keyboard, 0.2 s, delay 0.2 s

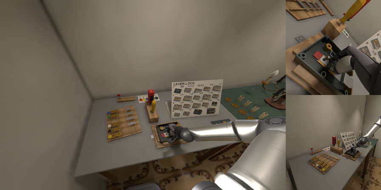R 184 655 310, -8 100 -1, -18 0 98, 1, tips 13 29 104, 14 48 105, 5 38 53, -8 36 47. Base. Camera 1510, 0 68 73, 100 0 0

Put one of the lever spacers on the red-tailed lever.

> z14 thumb 0 -2 0 index 0 1 0 middle 0 0 1 ring 0 0 3
